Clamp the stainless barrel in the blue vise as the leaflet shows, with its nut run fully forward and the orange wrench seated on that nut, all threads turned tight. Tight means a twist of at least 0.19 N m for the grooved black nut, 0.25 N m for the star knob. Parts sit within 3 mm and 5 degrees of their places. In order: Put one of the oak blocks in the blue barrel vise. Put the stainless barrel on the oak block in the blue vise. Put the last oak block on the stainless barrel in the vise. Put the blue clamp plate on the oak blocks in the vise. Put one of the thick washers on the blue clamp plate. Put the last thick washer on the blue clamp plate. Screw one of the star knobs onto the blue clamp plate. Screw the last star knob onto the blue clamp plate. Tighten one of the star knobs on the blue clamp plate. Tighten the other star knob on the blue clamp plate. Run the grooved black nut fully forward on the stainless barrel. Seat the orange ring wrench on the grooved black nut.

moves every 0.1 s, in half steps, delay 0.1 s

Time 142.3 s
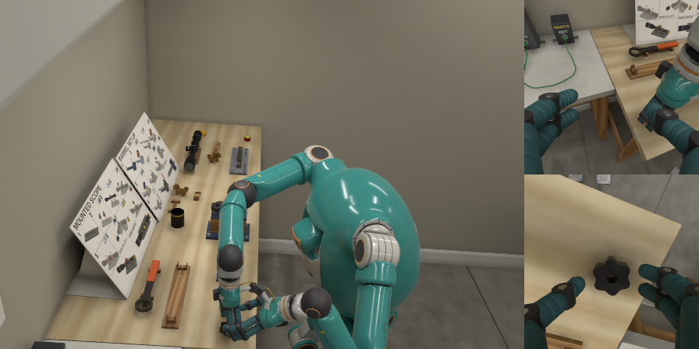C530 R494788526500600500538500407056t500463645i512536647m488536647e500724600 L501746492424557530537500593072t500545645i512456647m488456646e586776476

R502508500500498500500t500499500
R500500500i500501500
hold
Rt500505500i500496500m500495500
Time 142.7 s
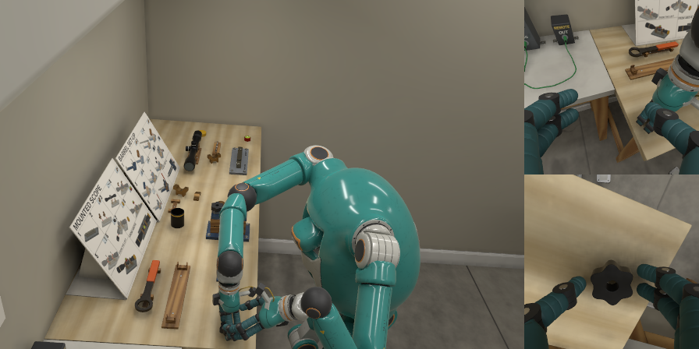C530 R494790526500600500538500408055t500463646i512535647m488535647e500725600 L501746493424557530537500593072t500545645i512456647m488456646e586776476

Ri500495500
Rt500505500i500495500m500495500
Rt500505500i500495500m500494500
Rt500505500i500495500m500494500
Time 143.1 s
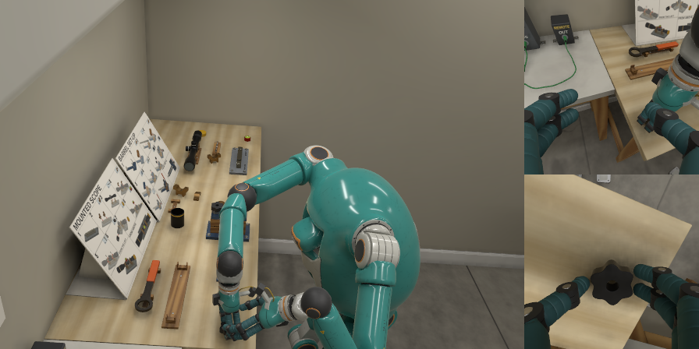C530 R494790526500600500538500408045t500468646i512530647m488530647e500725600 L501746493424557530537500593072t500545645i512456647m488456646e586776476

Rt500505500i500495500m500494500
Rt500500499i500495500m500499500
Rt500509498i500494499m500493498
Rt500519494i500488496m500486495
Rt500526491i500483495m500481494
